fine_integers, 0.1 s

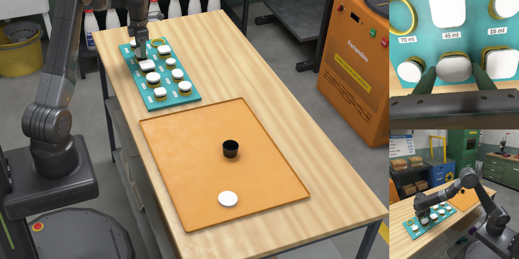R 483 428 882, 0 0 -100, -1 -100 0, 66. Base. Camera 69 -1273 2015, 27 69 -67, 94 -35 1
48279,42751,88187,31394,-212,-41,6623,0,0,0

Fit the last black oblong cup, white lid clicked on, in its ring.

48291,42699,87601,31413,-212,-28,5621,4,-1,-1
